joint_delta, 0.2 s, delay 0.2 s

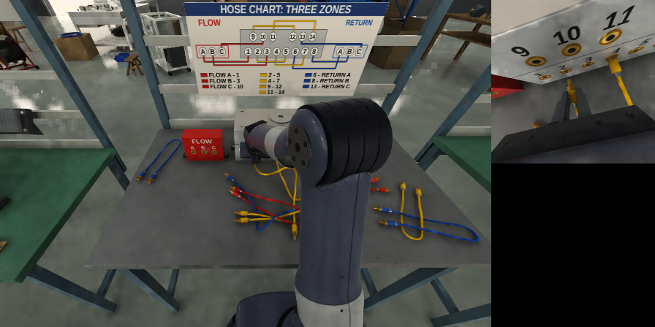R joints -15 32 86 -13 35 24, 602 116 57, 49 0 -87, 0 -100 1, 15. Torso joints 405. Base. Head 0 44. Camera 23 154 585, 72 0 -69, 0 -100 0

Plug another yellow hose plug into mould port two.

R504520466509513491485 B500500500 E499500
